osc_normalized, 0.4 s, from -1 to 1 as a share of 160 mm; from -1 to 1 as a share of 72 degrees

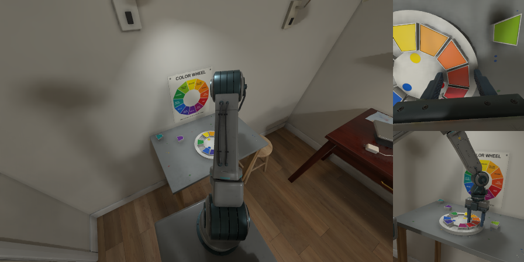R 496 -290 33, 1 0 -100, 8 -100 0, 60. Base. Camera -3 118 750, 63 -28 -72, -40 -92 0

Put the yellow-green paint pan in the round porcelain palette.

[0.003, 0.005, 0.049, 0.000, 0.000, 0.000, -0.09, 0.000, 0.000, 0.000]
